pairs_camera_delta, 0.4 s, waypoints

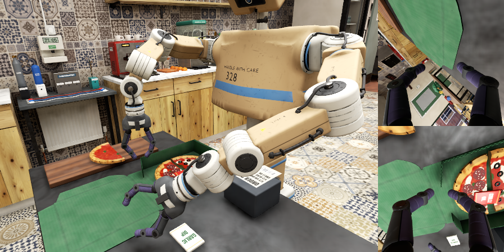R -167 97 828, 4 94 35, 96 -13 24, 26, tips 0 -21 146, 0 21 147. L -132 218 578, -78 53 35, 44 85 -30, 60, tips 0 38 146, 0 -38 147. Base. Camera 465, -4 -94 -35

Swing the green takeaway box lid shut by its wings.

R: position x=+1 y=+0 z=+0 rotation rx=+0.0 ry=+0.0 rz=-0.1 thumb thumb_x=+0 thumb_y=+0 thumb_z=-1 index index_x=+0 index_y=+0 index_z=-1 | L: position x=-2 y=+4 z=+1 rotation rx=-0.2 ry=-0.1 rz=+0.0 grip=+1 index index_x=+0 index_y=+0 index_z=+0 | base forward=+0 left=+0 turn_left=+0.0
